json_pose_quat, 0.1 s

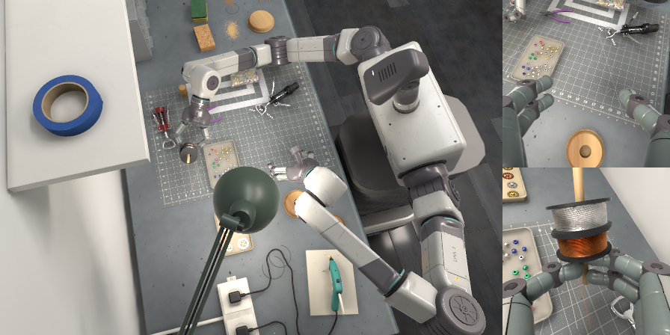R 787 -111 105, 45 64 -62, 89 -34 29, 2, tips 0 -12 129, 12 7 132, -12 7 132. L 500 41 210, 18 -64 -75, -96 -27 0, 76, tips 0 47 146, 12 -45 147, -12 -46 147. Camera 699 395 1222, -8 -33 -94, -97 23 1
{"right": {"position": [0.787, -0.111, 0.105], "rotation": [0.122, -0.706, -0.560, -0.416], "gripper": 0.002, "thumb": [0.000, -0.012, 0.129], "index": [0.012, 0.007, 0.132], "middle": [-0.012, 0.007, 0.132]}, "left": {"position": [0.500, 0.041, 0.210], "rotation": [0.216, 0.745, -0.564, 0.284], "gripper": 0.076, "thumb": [0.000, 0.047, 0.146], "index": [0.012, -0.045, 0.147], "middle": [-0.012, -0.046, 0.147]}}

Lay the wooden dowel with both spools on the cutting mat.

{"right": {"position": [0.818, -0.107, 0.075], "rotation": [0.115, -0.702, -0.572, -0.409], "gripper": 0.000, "thumb": [0.000, -0.001, 0.121], "index": [0.012, -0.002, 0.127], "middle": [-0.012, -0.001, 0.128]}, "left": {"index": [0.012, -0.046, 0.147], "middle": [-0.012, -0.045, 0.147]}}
